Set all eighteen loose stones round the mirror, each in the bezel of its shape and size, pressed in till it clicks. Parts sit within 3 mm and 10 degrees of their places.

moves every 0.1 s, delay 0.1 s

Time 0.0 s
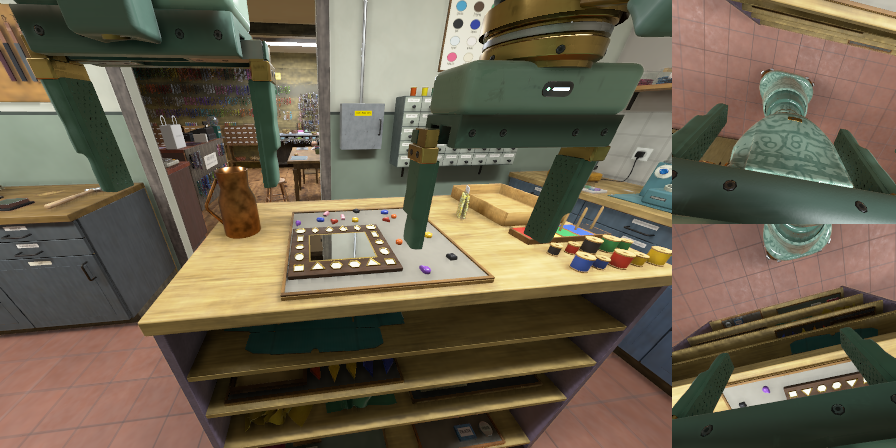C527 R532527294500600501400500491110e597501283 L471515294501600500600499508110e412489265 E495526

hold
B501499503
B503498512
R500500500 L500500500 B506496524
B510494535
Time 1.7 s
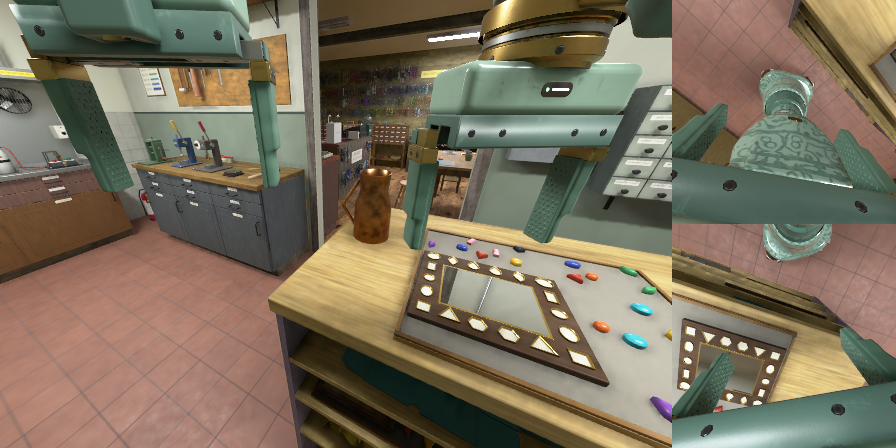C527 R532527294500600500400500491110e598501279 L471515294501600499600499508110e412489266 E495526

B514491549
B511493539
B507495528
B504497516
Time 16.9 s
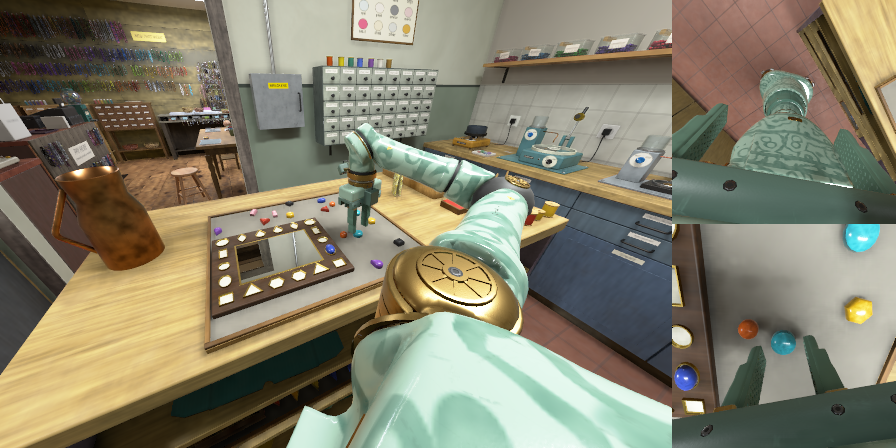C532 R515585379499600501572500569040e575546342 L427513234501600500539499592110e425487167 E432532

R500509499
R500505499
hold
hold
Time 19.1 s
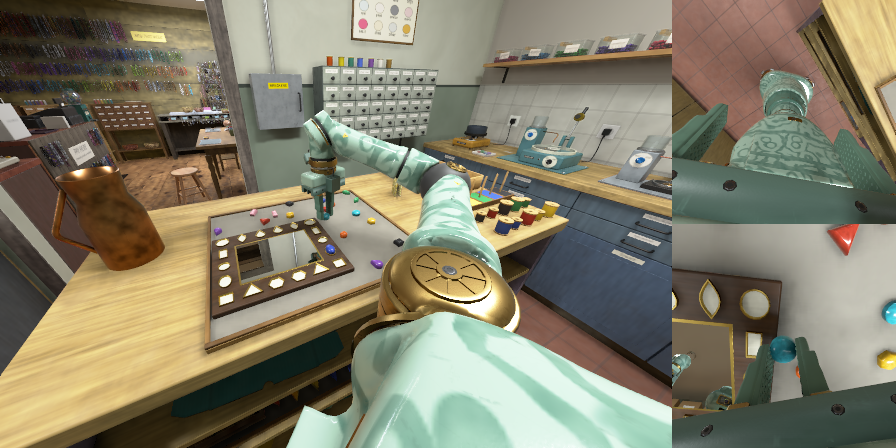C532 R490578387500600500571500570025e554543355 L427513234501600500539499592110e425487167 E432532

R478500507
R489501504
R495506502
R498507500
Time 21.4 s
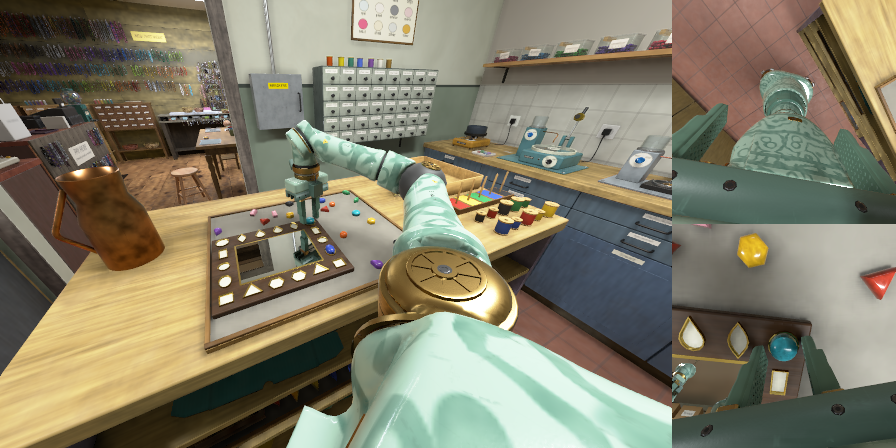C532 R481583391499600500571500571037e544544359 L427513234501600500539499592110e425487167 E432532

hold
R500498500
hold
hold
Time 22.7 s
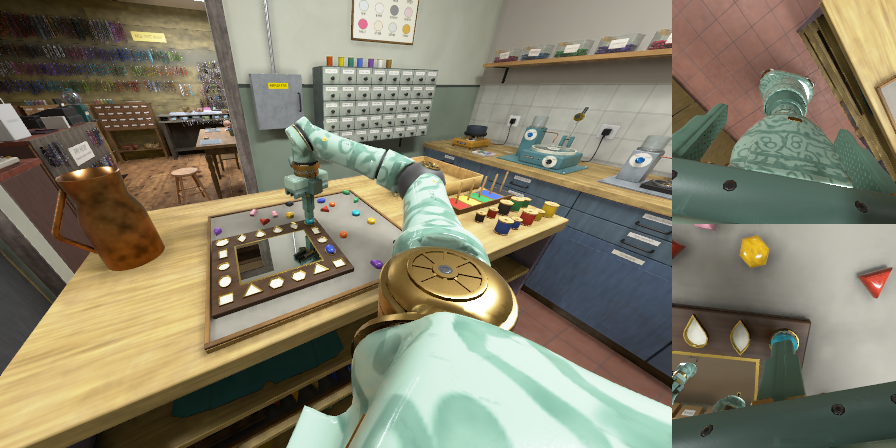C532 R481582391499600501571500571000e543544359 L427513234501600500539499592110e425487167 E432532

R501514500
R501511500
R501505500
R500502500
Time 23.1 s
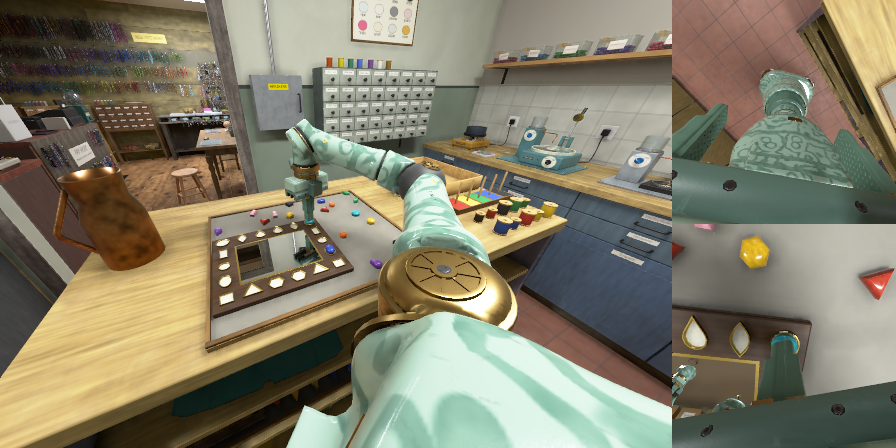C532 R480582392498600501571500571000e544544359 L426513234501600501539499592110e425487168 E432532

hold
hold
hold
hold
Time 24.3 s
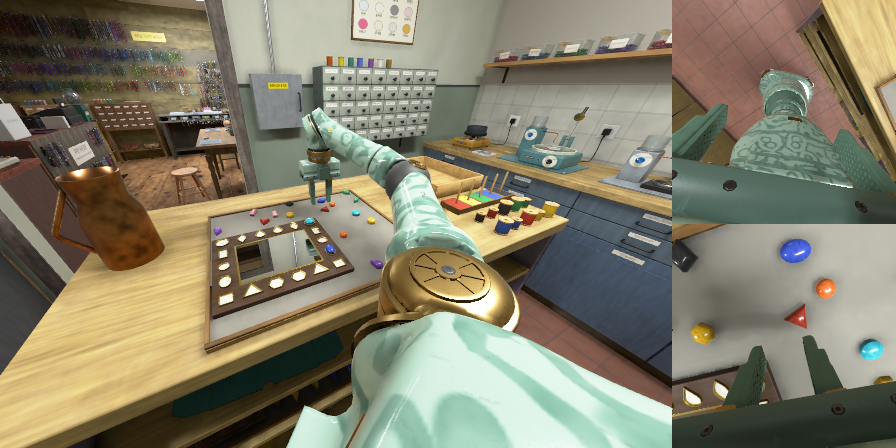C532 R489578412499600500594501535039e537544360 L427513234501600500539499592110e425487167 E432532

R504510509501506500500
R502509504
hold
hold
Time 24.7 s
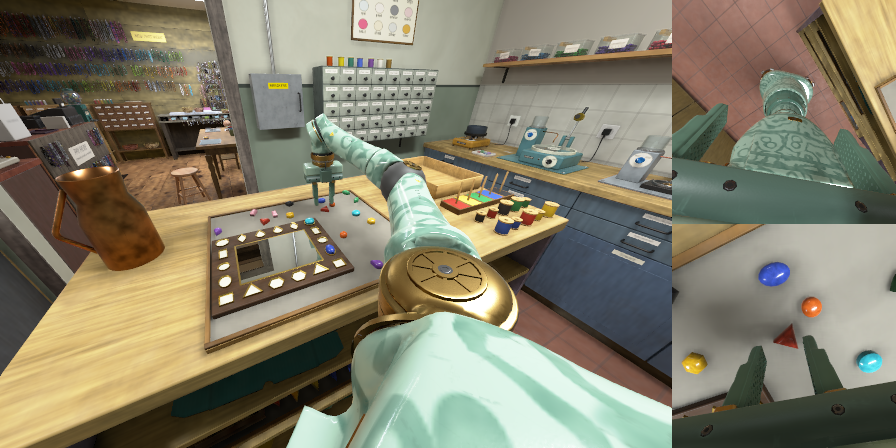C532 R490582415499600500596501528039e535544361 L427513234501600500539499592110e425487167 E432532

R500500500
hold
R500501499
R500507499500499500500
R501513500500498500500
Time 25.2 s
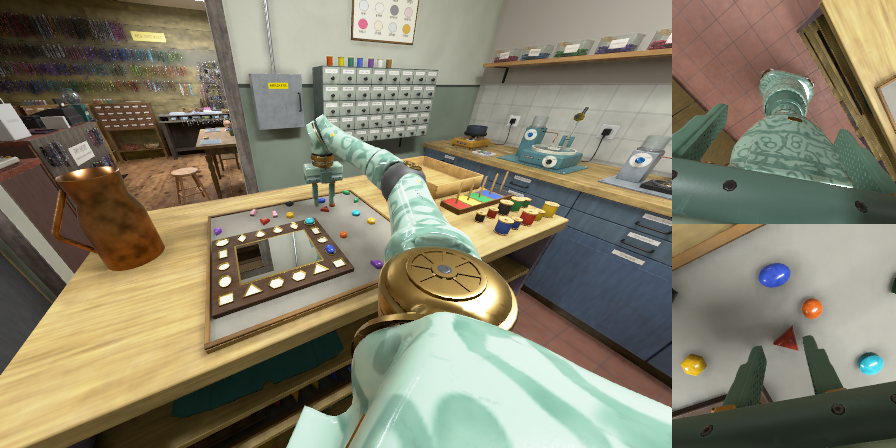C532 R490583415499600500596501528039e535545361 L427513234501600500539499592110e425487167 E432532

R501513500
R501509500
R500504500
hold
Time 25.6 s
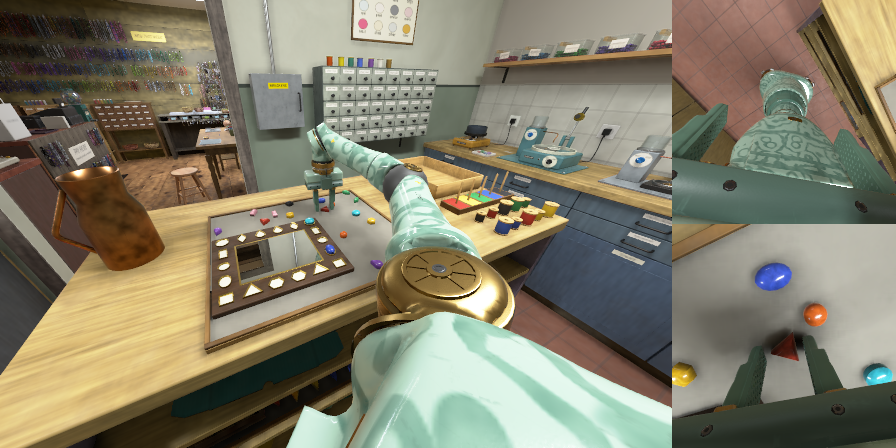C532 R490588416499600500595501530039e536546360 L427513234501600500539499592110e425487167 E432532

hold
hold
R501499500500500500461
hold
R500500499
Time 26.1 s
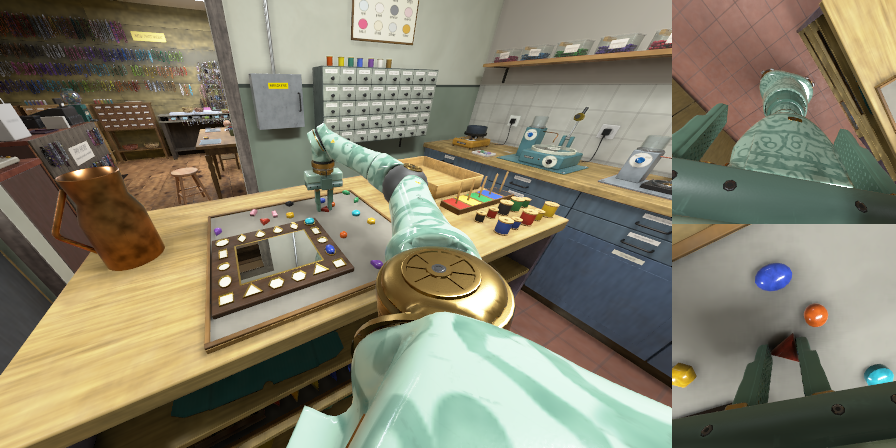C532 R490588416499600500595501530025e536546360 L427513234501600500539499592110e425487167 E432532

R500500499
R500498499
R500496499
R500488496500499500500
R500475491500498500500
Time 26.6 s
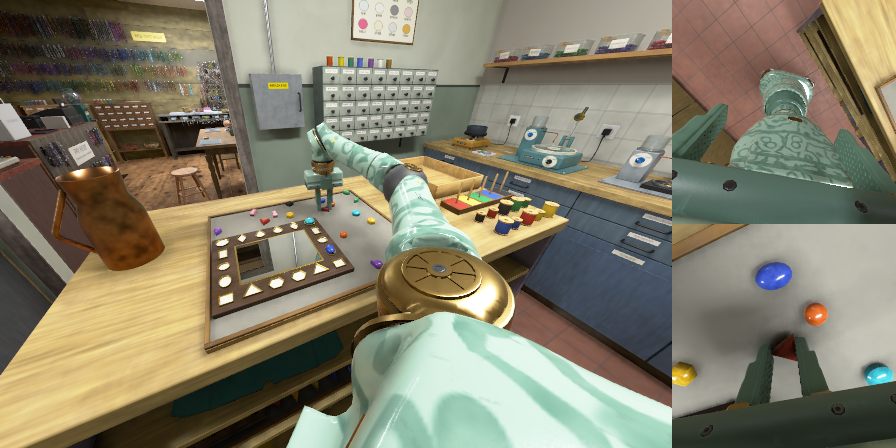C532 R490587416499600500596501530024e536546360 L427513234501600500539499592110e425487167 E432532

R500473481500495500500
R500482468500492500500
R501493456500489499500
R501498446499486500500
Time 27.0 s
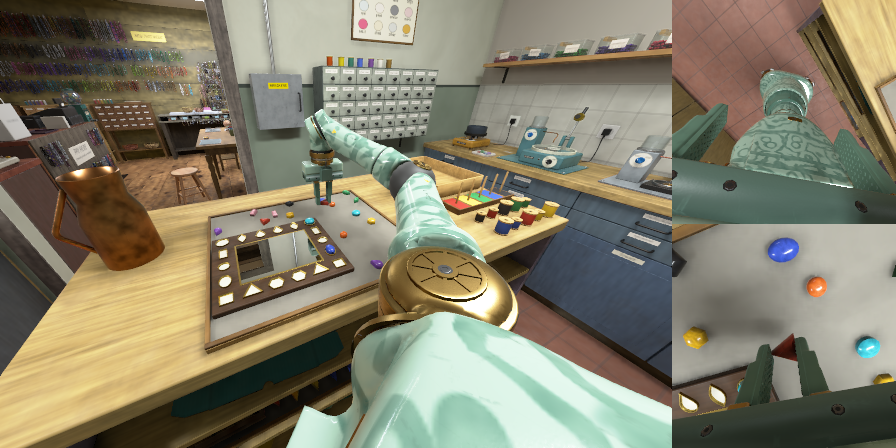C532 R490578408499600501593501536024e541544360 L427513234501600500539499592110e425487167 E432532

R501500440498485500500
R501500437498485500500e527500491
R501500437499485500500e521503492
R500500438499484500500
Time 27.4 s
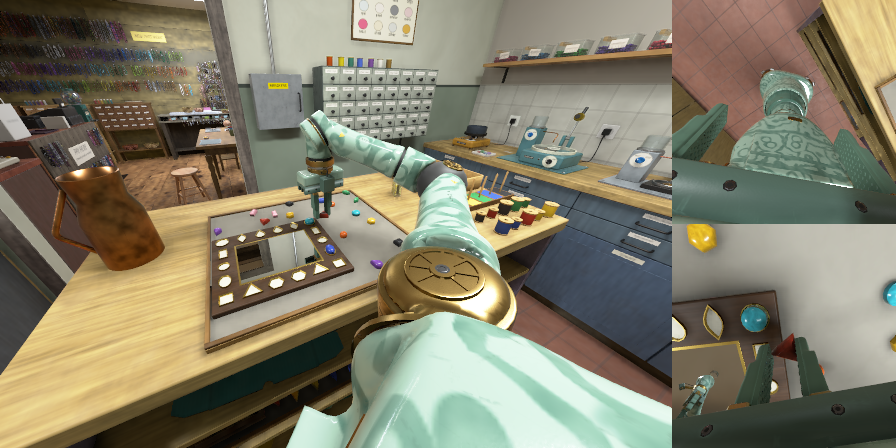C532 R490578385499600502584500554024e554543355 L427513234501600500539499592110e425487167 E432532

R500500438498484500500
R501500438498485500500
R501499442499486500500
R501500448499487500500
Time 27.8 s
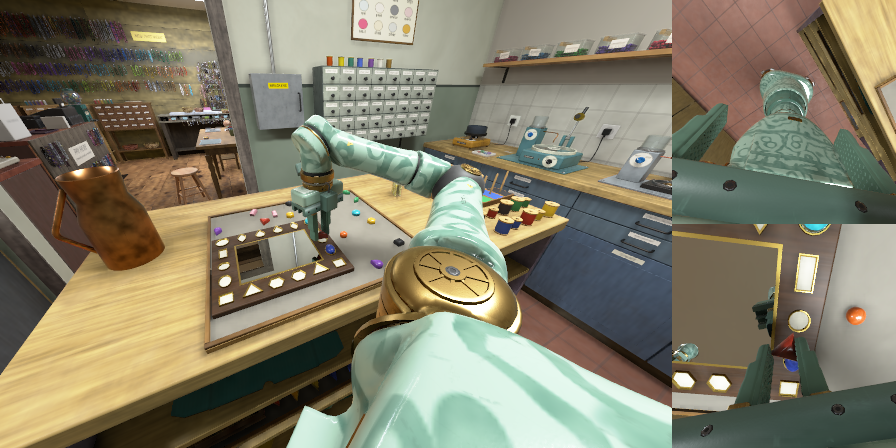C532 R490578359499600501570500572024e559544352 L427513234501600500539499592110e425487167 E432532

R500501460499490499500
R500501475499494499500
R500503486499497500500
R500507493499498500500
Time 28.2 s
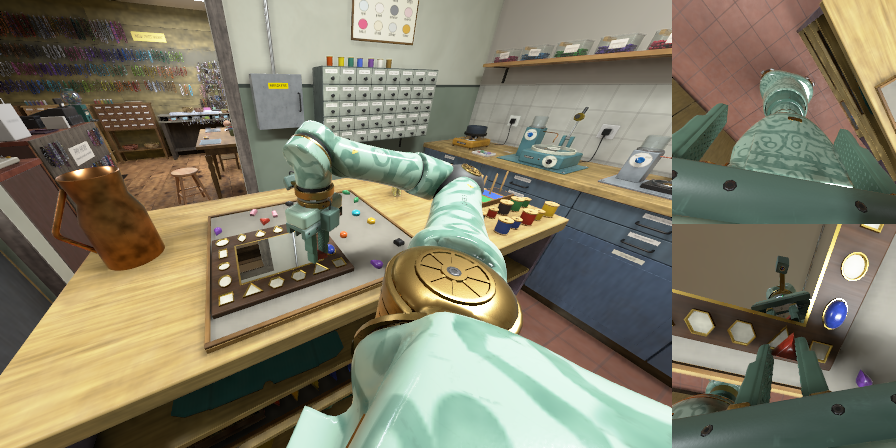C532 R490578342500600502559499581024e559544353 L427513234501600500539499592110e425487168 E432532

R500507497
hold
R500501499
hold
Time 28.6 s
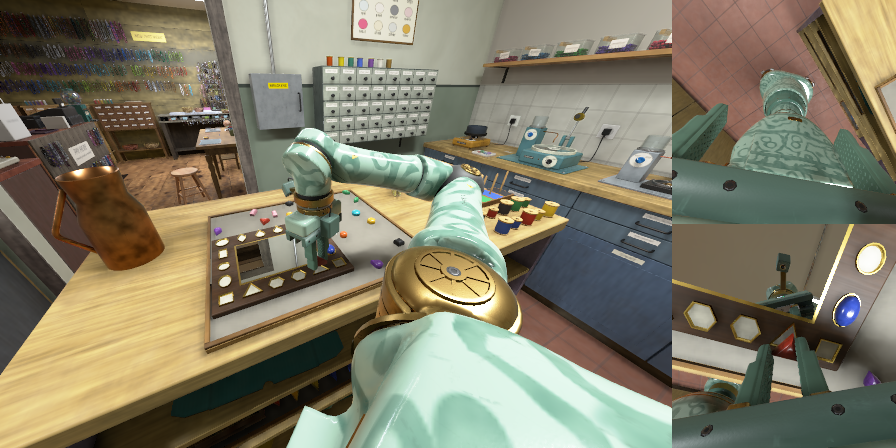C532 R490580341500600501557500582024e559544353 L427513234501600500539499592110e425487167 E432532

hold
R501505500
R501510501
R501510500
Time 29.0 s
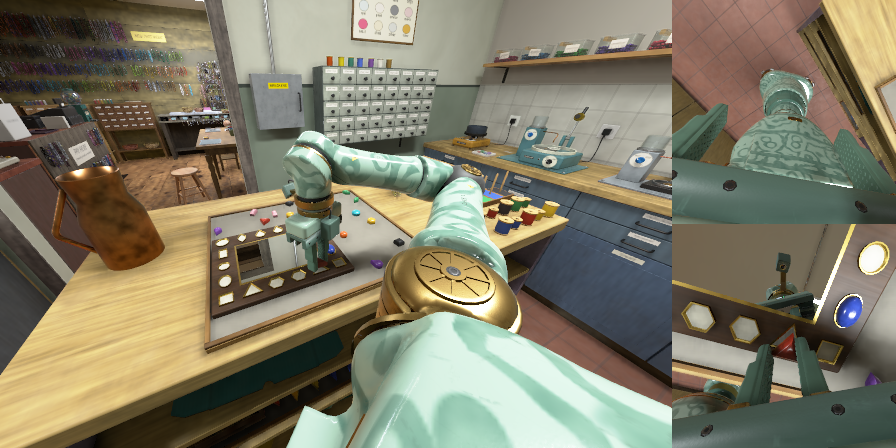C532 R490582341500600501557500582024e559544353 L427513234501600500539499592110e425487167 E432532

R500506500
R500502500e501505501
Re501504500
hold
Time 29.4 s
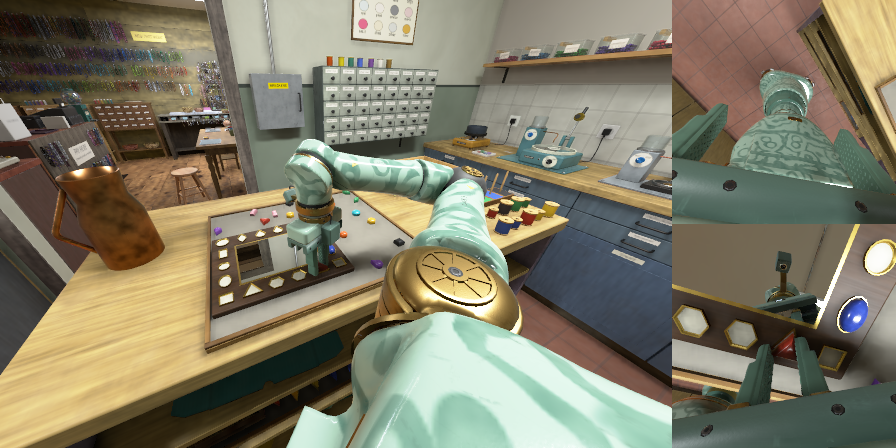C532 R490584341500600501557500582024e560544352 L427513233501600500539499592110e425487167 E432532

hold
R500500500500500500511
hold
hold
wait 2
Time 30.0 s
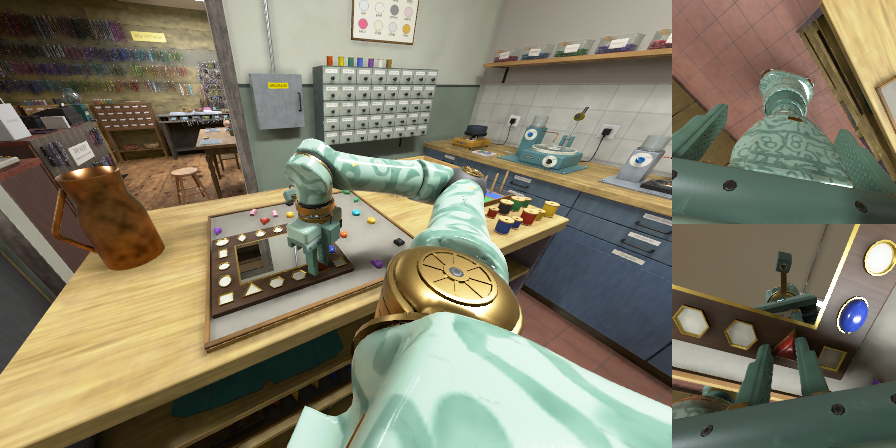C532 R490584341500600500557500582024e560545352 L427512233501600500539499592110e425486167 E432532

hold
hold
R501498499
R501496499
R500492500
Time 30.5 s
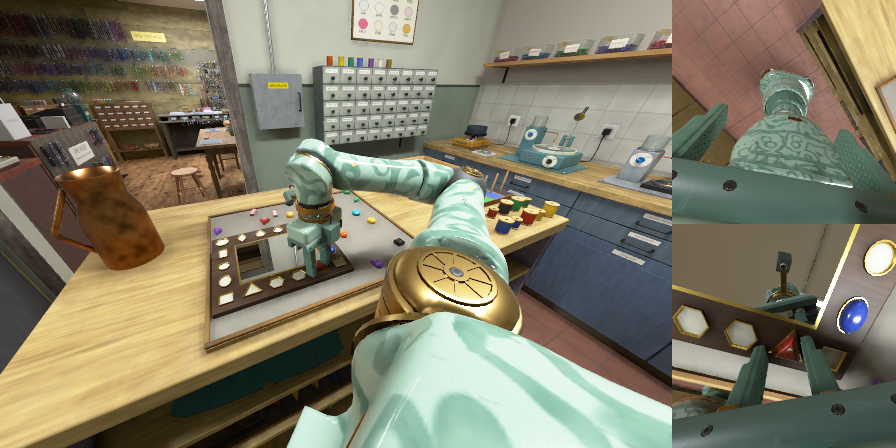C532 R490584341500600501557500582035e560545352 L427512233501600500539499592110e425486167 E432532

R500490500
R500492500
hold
hold
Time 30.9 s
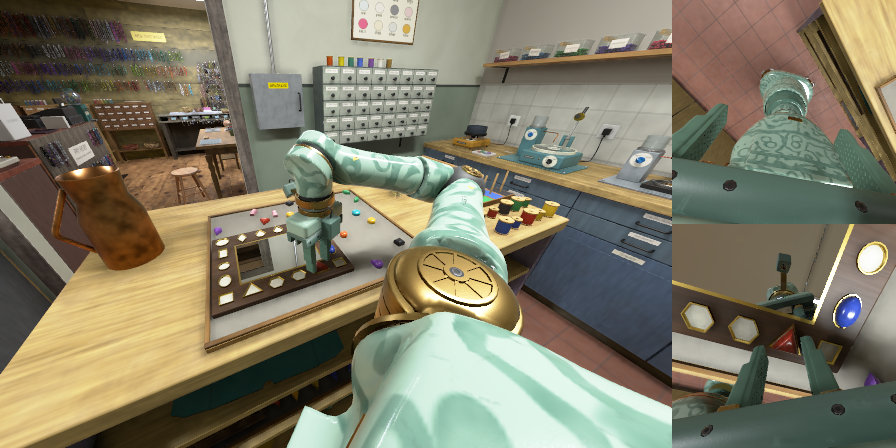C532 R491581341500600501557500582035e559544352 L427512233501600500539499592110e425486167 E432532

hold
R500500499500500500465
hold
hold
hold
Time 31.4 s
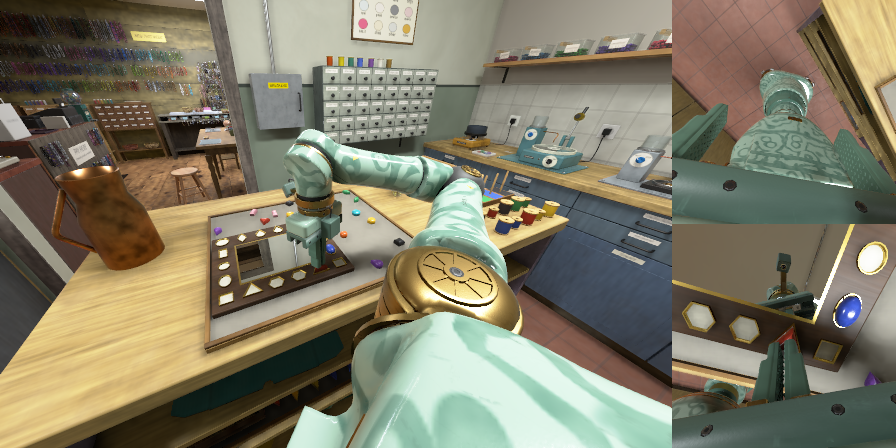C532 R490581341500600500557500582000e559544353 L427512233501600500539499592110e425486167 E432532

R501500501
R502501503
R502506503
R501513501
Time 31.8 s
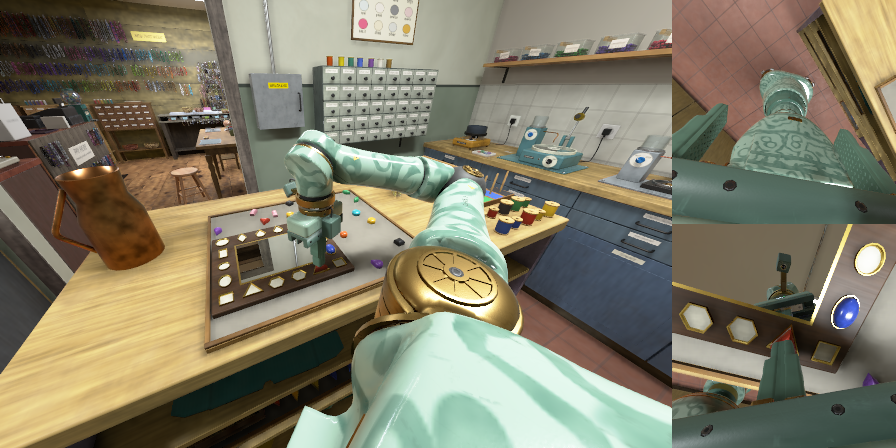C532 R491581341499600501557500582000e560544352 L427512233501600500539499592110e425486167 E432532

R501514500
R501514500
R501511500
R501505500
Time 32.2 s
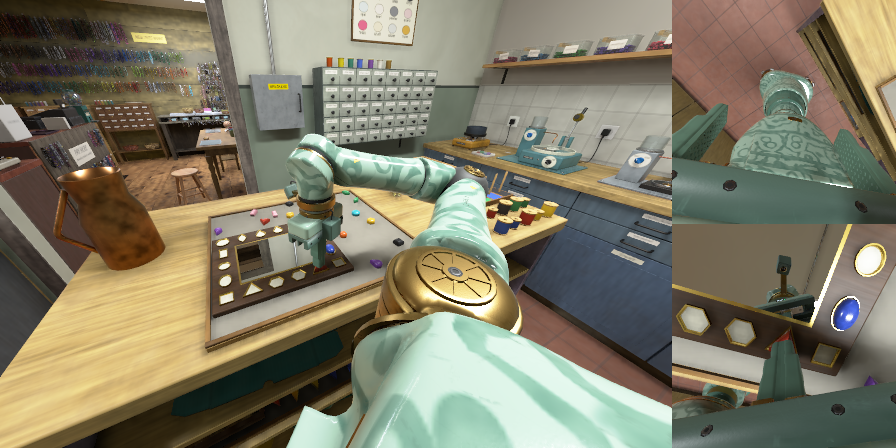C532 R491582342499600501557500582000e560544353 L427513234501600501539499592110e425487168 E432532

R501502500
hold
hold
R506495501500499500533
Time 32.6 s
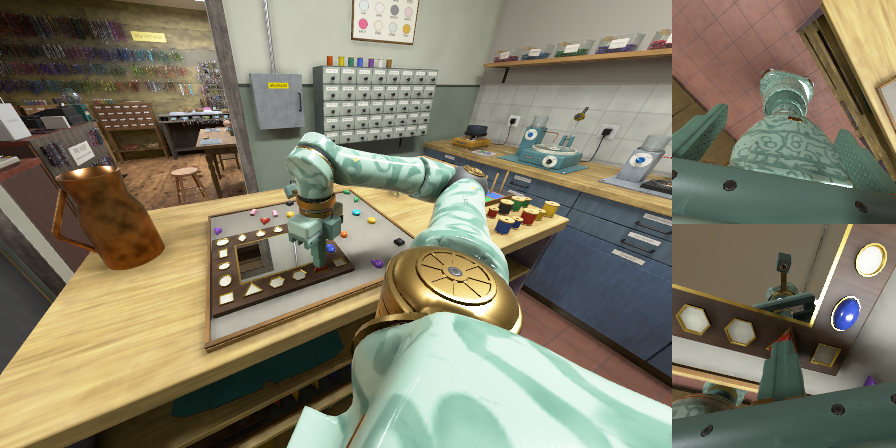C532 R491582342499600501557500582000e560544352 L427512233501600500539499592110e425486168 E432532

R513489502
R524487504500499500500
R535491506500498500500e532503478
R545495508500497500500
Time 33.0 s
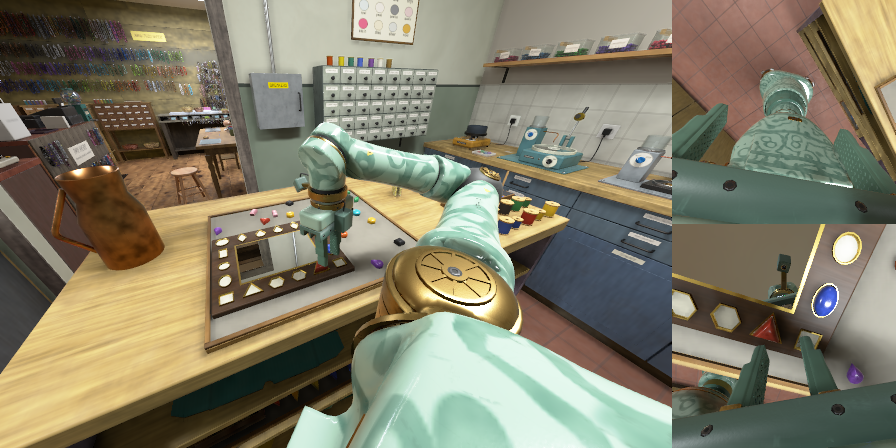C532 R498578343499600501556500583033e565544349 L427512233501600500539499592110e425486167 E432532

R551498509500497500500
R548499509500497500500
R541500507
R528505505500498499500e520501473
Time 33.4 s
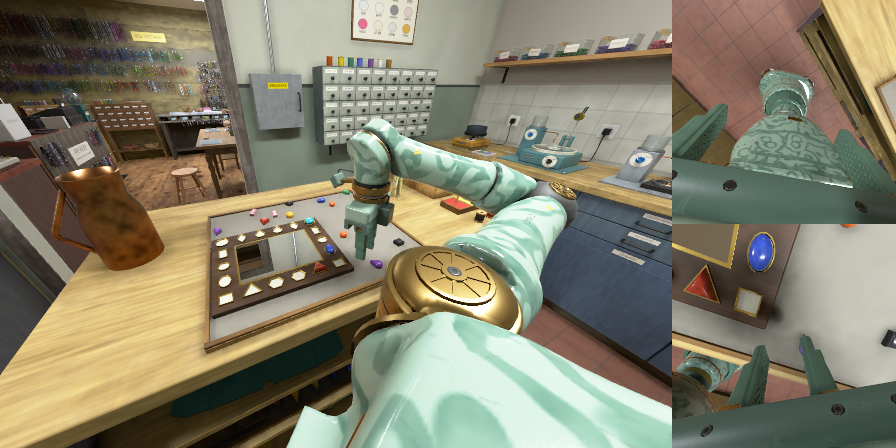C532 R517578346498600500552500585033e583545333 L427512234501600500539499592110e425487167 E432532

R516510503
R507512502
R504510501
R502506500
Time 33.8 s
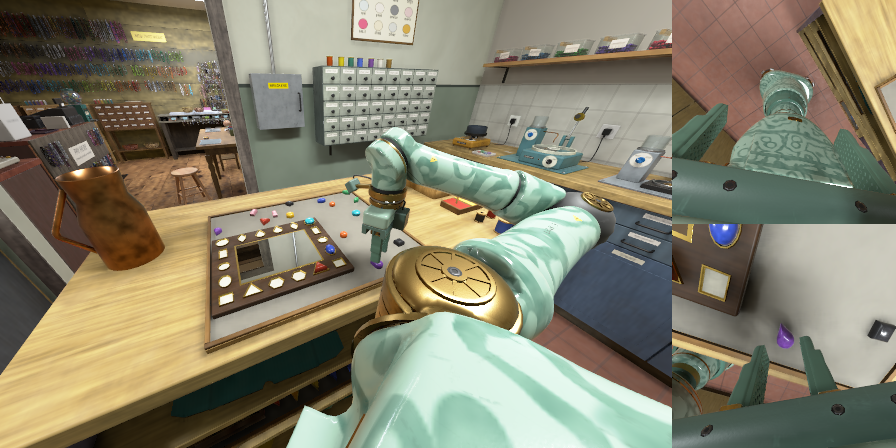C532 R524582348499600500551500586033e590545324 L427513234501600500539499592110e425487167 E432532

hold
hold
hold
R500506499500498500500
R500513499500496500500
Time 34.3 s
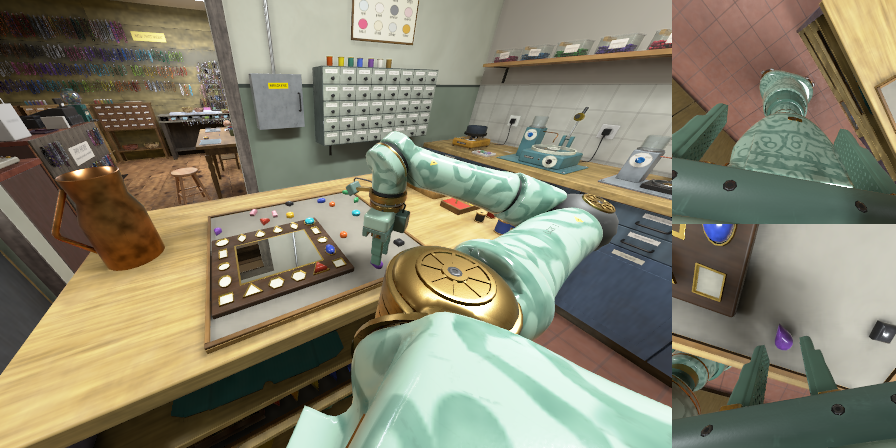C532 R524583348499600500551500586033e590546323 L427513234501600500539499592110e425487167 E432532

R500513500500496500500
R500509500
R500504500
R501501500
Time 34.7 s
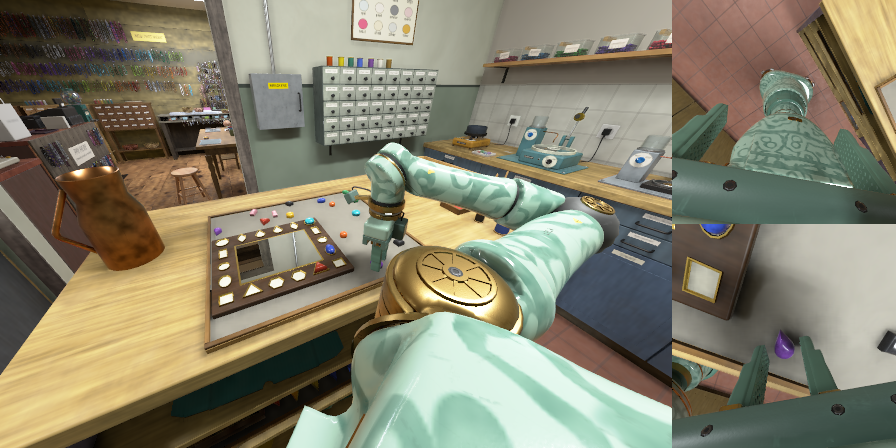C532 R524588348500600500547500588033e590547323 L427513234501600500539499592110e425487167 E432532

hold
hold
R500500500500500500467
hold
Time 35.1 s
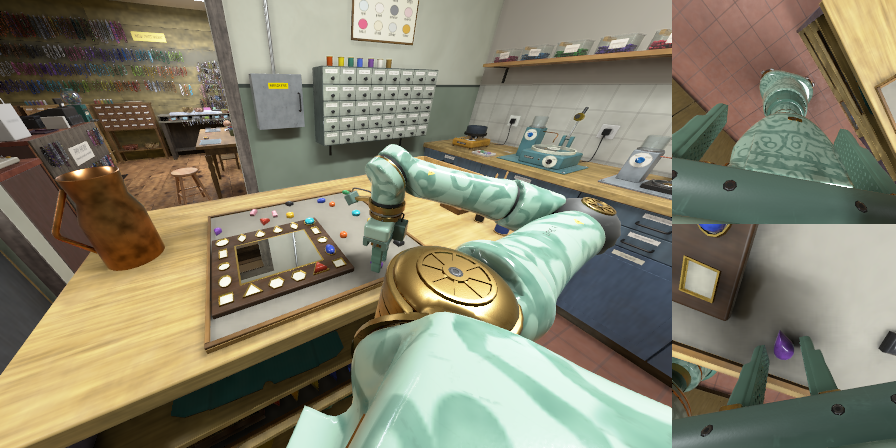C532 R524588348499600500547500588033e591547322 L427513234501600500539499592110e425487167 E432532

hold
hold
R500499500
R500497500
R499493500
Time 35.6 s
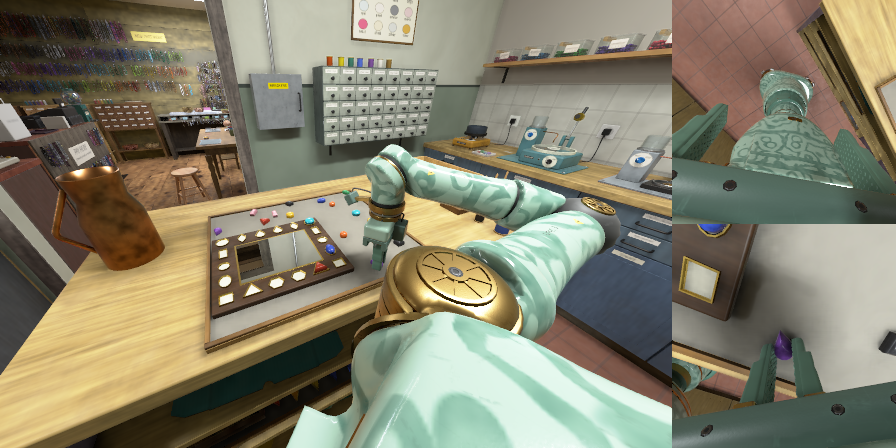C532 R524588348500600500547500588018e591547322 L427513234501600500539499592110e425487167 E432532

R495482502500502500500
R489473505500504500500e489493518
R477477511500506500500e480495530
R467487516500509500500e470496538
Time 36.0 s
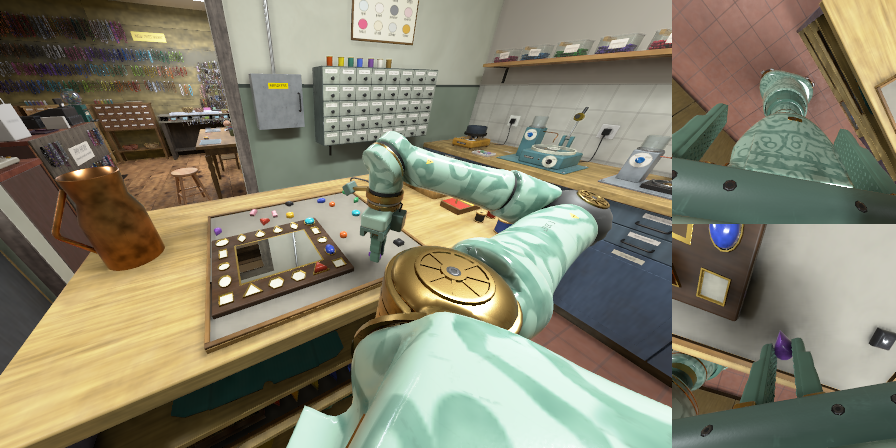C532 R522581349499600500550500587018e588545326 L427513234501600500539499592110e425487167 E432532

R457495521500512500500e461498543
R451498524500513500500e455499543
R448500525501514501500e452501539
R448500526501515501500
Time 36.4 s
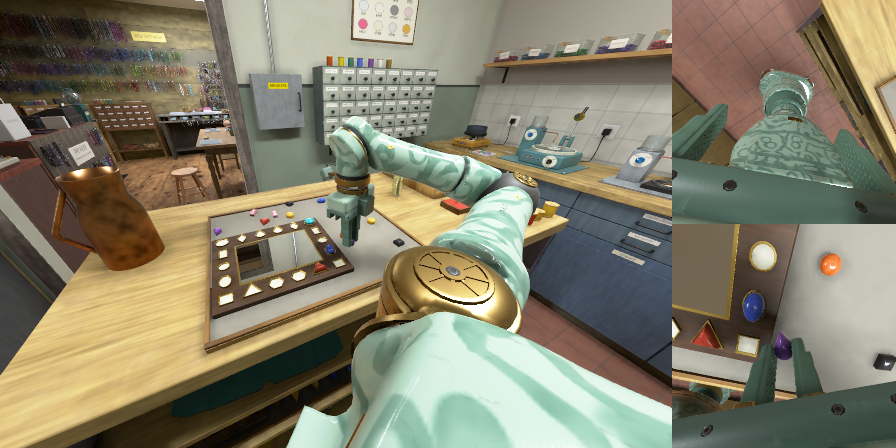C532 R505578357500600500562500578018e573544343 L427513234501600500539499592110e425487167 E432532

R448500526501515501500
R448500526501514500500
R448500526501514500500
R449500525501514501500
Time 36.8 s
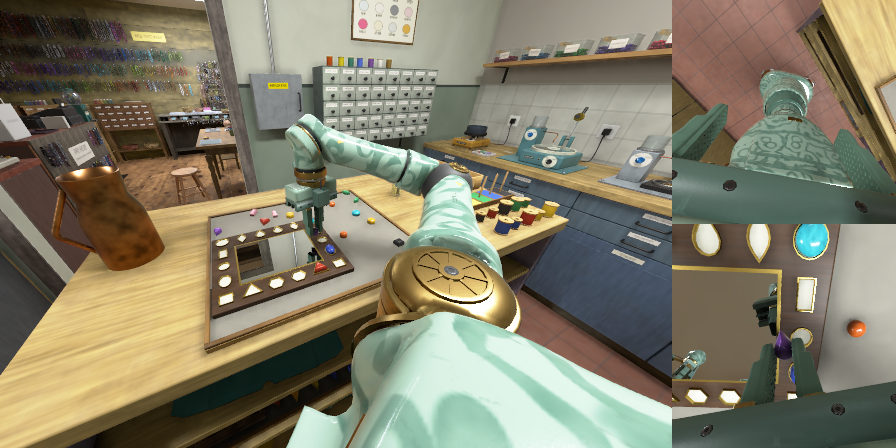C532 R484578368500600500578500563018e552543356 L427513234501600500539499592110e425487167 E432532

R454500522501513501500
R462499519501511501500
R474499514501508501500
R485500508501505501500
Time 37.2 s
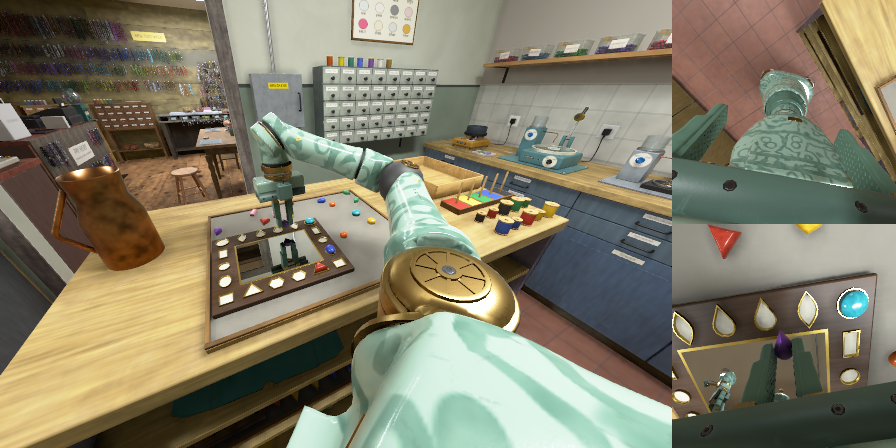C532 R465578377500600499588501548018e532544361 L427513234501600500539499592110e425487167 E432532

R493503504
R497507502501501500500
hold
R500502500
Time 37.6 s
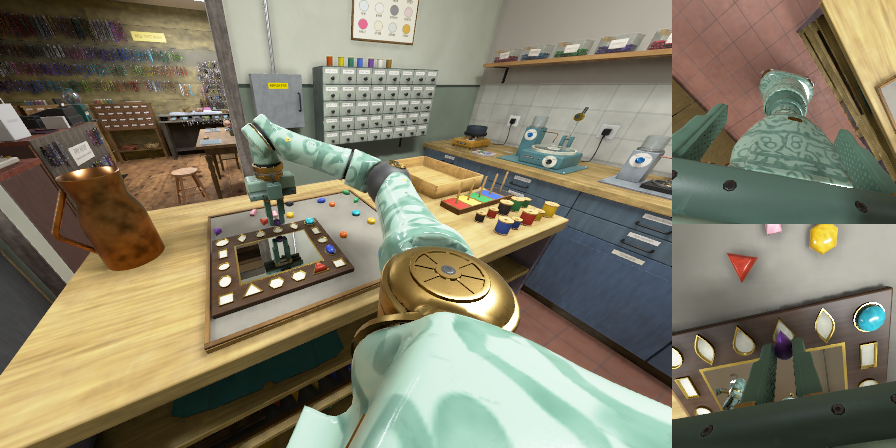C532 R460579380499600500590501543018e527545361 L427513234501600500539499592110e425487167 E432532

hold
hold
R501505500
R500510500
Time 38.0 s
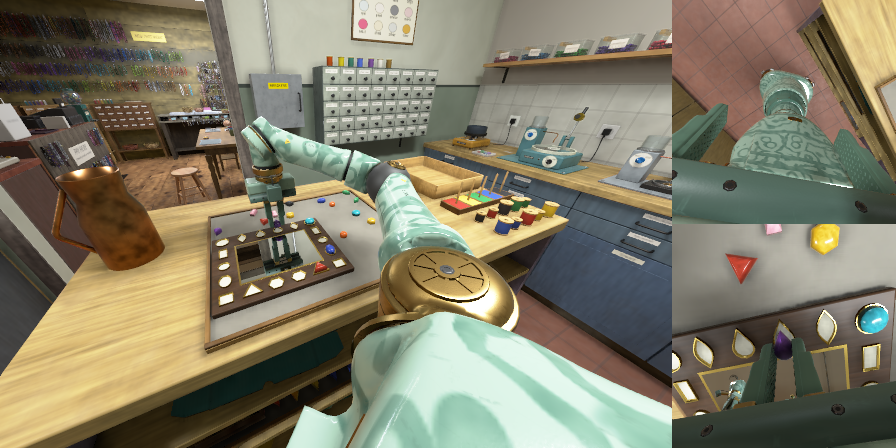C532 R460580380499600501590501543018e527545362 L427513234501600500539499592110e425487167 E432532

R500509500
R500505500
R501502500
hold
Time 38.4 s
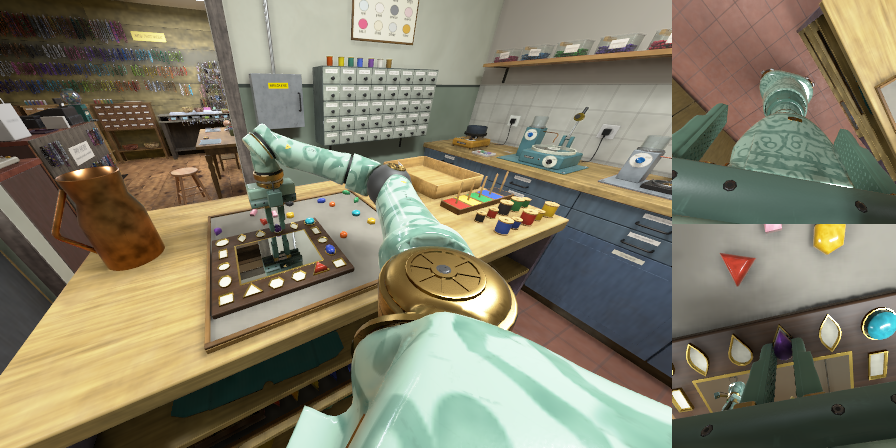C532 R460584380499600501590500543018e528546361 L427513234501600500539499592110e425487167 E432532

hold
hold
R500500499500499500512
hold
R500500500500500500500
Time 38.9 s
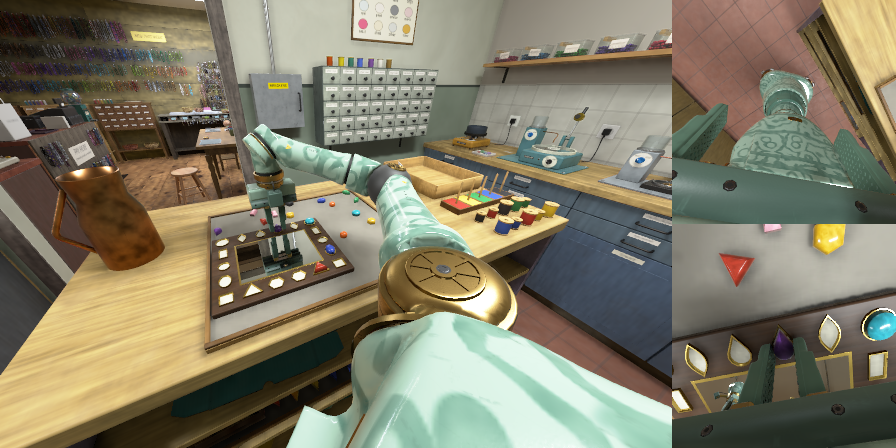C532 R460584380499600501590500544030e528546361 L427513234501600500539499592110e425487167 E432532

hold
R501499500
R501497499
R500494499
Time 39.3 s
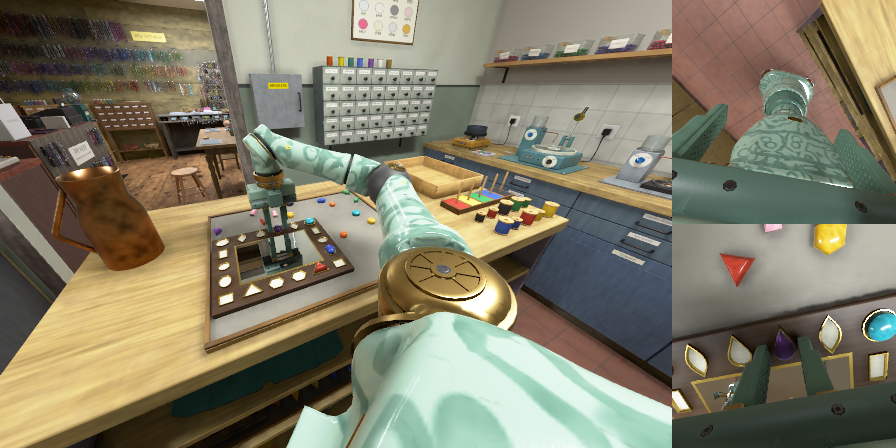C532 R460584380499600501590500544030e528546361 L427513234501600500539499592110e425487167 E432532

R500491500
R500491500
hold
hold
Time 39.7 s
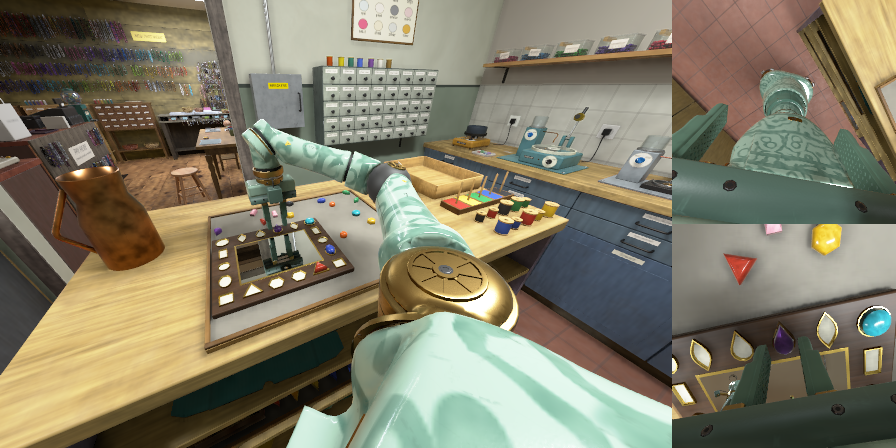C532 R460581380499600500590501544030e527545361 L427513234501600500539499592110e425487167 E432532

hold
R500500499500500500471
hold
hold
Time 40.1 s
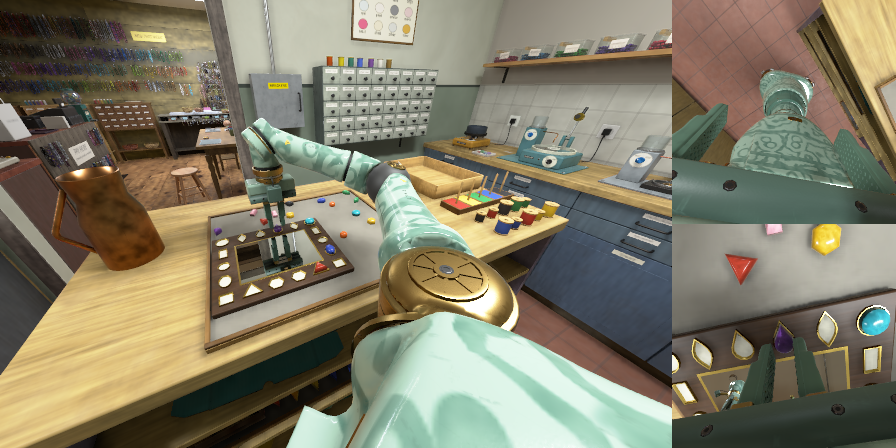C532 R460581380499600501590500544005e527545361 L427513234501600500539499592110e425487167 E432532

R501499500
R500500501
R500501503
R499506503
R500513502
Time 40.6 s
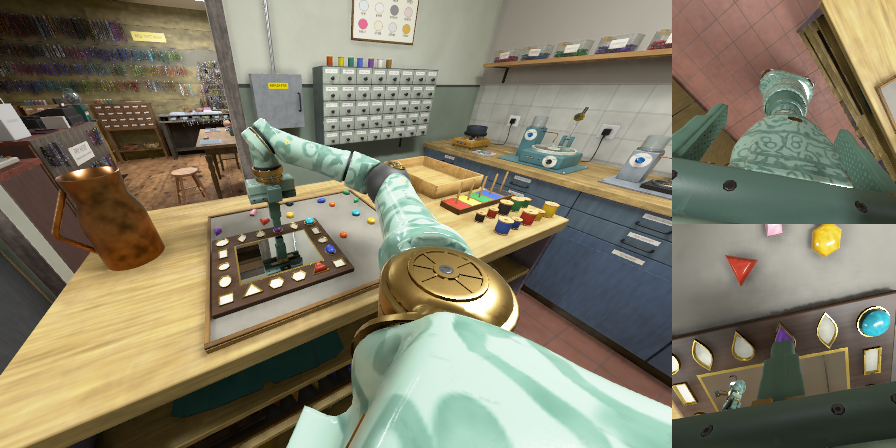C532 R460581381499600501590500544000e527545362 L427513234501600500539499592110e425487167 E432532

R500514500
R500514500
R500511500
R500505500
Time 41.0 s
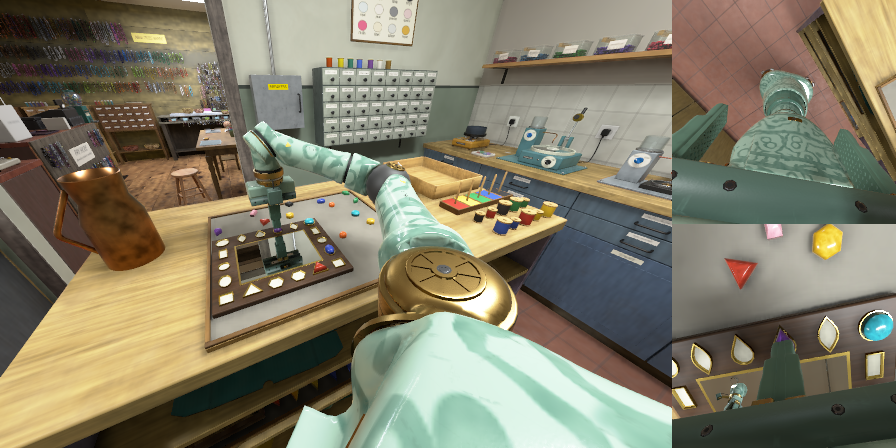C532 R459582382498600501590501544000e527546362 L426513234501600501539499592110e424487168 E432532

R500502500
hold
hold
R499495505500500500527
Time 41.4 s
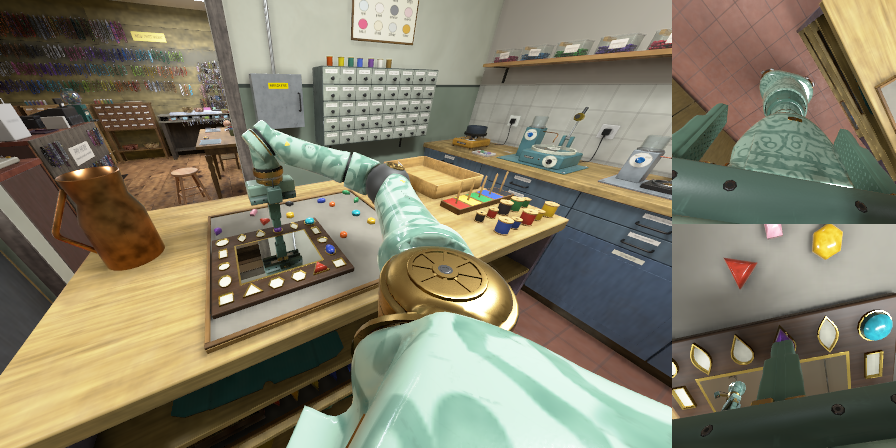C532 R460582381499600501590500544000e527545362 L427513234501600500539499592110e425487167 E432532

R497489510
R493488519
R491492527500501500500
R489497535
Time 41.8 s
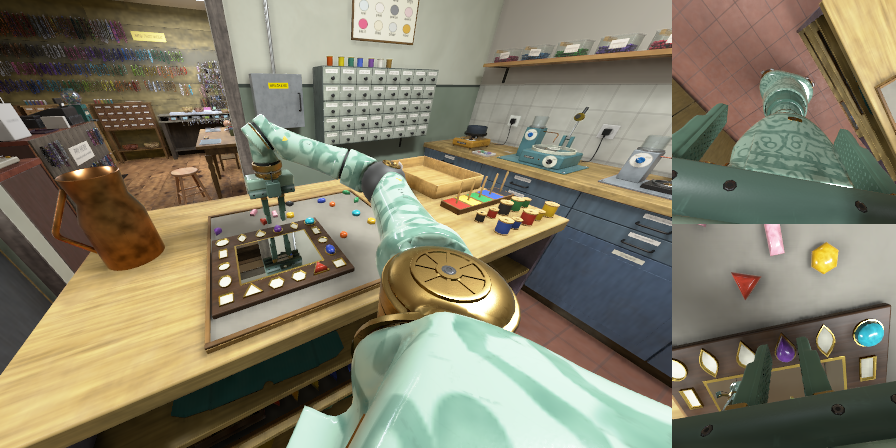C532 R458579385499600500590501544027e524544362 L427513234501600500539499592110e425487167 E432532

R487499540500502500500
R487500539
R489500533
R494503522e477493495
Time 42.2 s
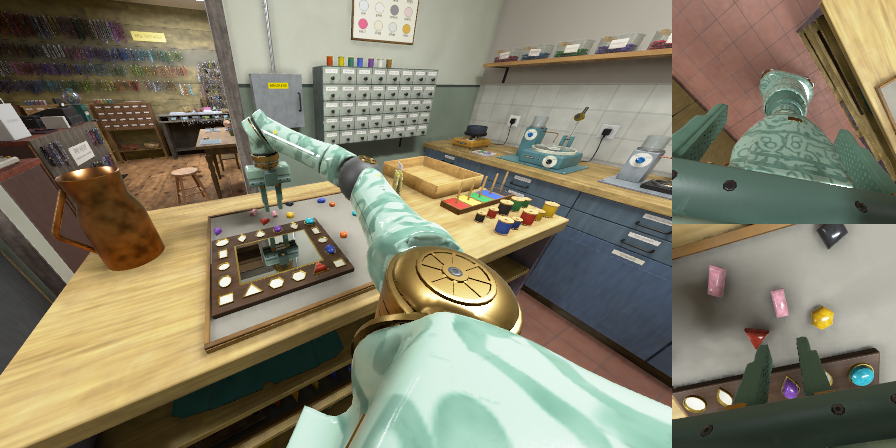C532 R453578400500600499591501542027e510541360 L427513234501600500539499592110e425487167 E432532

R497507513e489497496
R499509507e497500498
R499510504501501500500e499504499
hold
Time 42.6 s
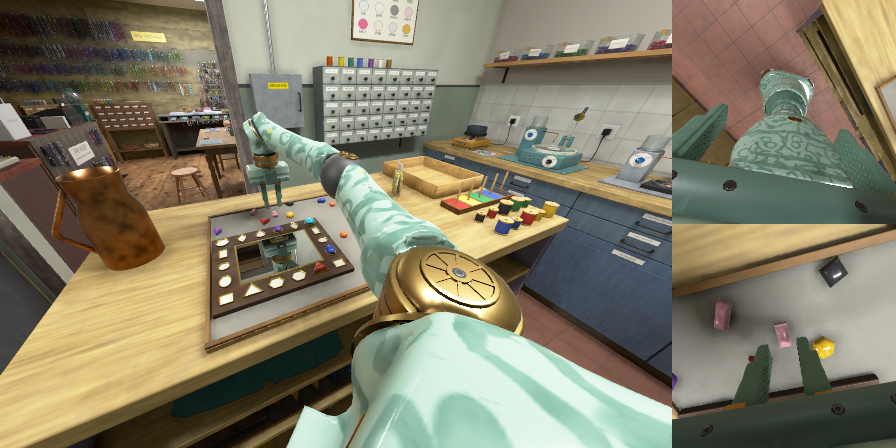C532 R451581407500600499591501542027e503540359 L427513234501600500539499592110e425487167 E432532

hold
hold
hold
R500507500
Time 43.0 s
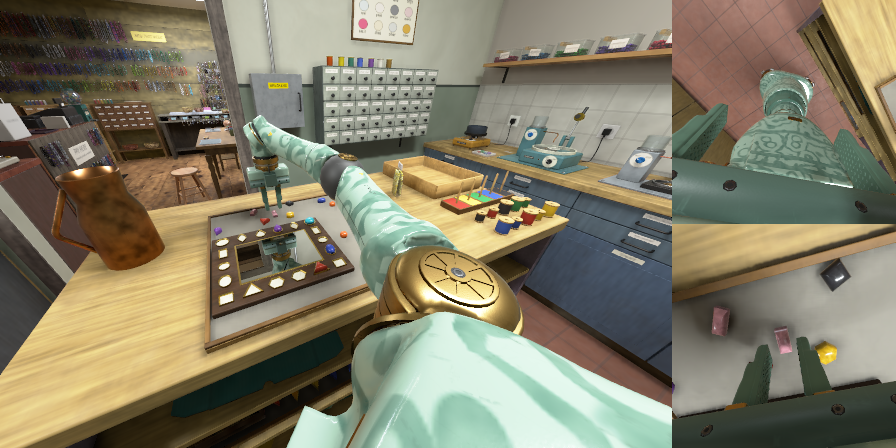C532 R451582408499600500591500541027e503540359 L427512233501600500539499592110e425486167 E432532

R500513500
R500513500
R501509500
R501504499
